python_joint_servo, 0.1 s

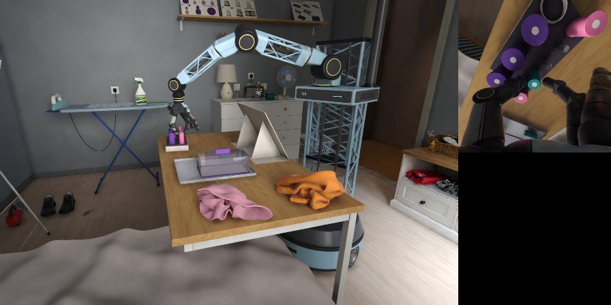R joints 25 69 -30 64 33 55 114, 712 -544 864, -2 0 -100, -99 -16 2, 32, tips 0 -29 175, 30 114 166, 0 26 178, -30 106 170. Torso joints 593. Base. Camera 1487 837 1223, -61 -73 -30, -77 64 0
arm.servo_j([0.433, 1.202, -0.515, 1.125, 0.573, 0.966, 1.987])
arm.gripper.move(0.032)
arm.move_thumb(0.000, -0.029, 0.175)
arm.move_index(0.030, 0.114, 0.166)
arm.move_middle(0.000, 0.026, 0.178)
arm.move_ring(-0.030, 0.106, 0.170)
torso.move(0.593)
base.move(0.000, 0.000, 0.000)

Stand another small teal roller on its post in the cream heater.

arm.servo_j([0.433, 1.201, -0.516, 1.125, 0.572, 0.967, 1.987])
arm.gripper.move(0.033)
arm.move_thumb(0.000, -0.030, 0.176)
arm.move_index(0.030, 0.124, 0.158)
arm.move_middle(0.000, 0.027, 0.178)
arm.move_ring(-0.030, 0.122, 0.159)
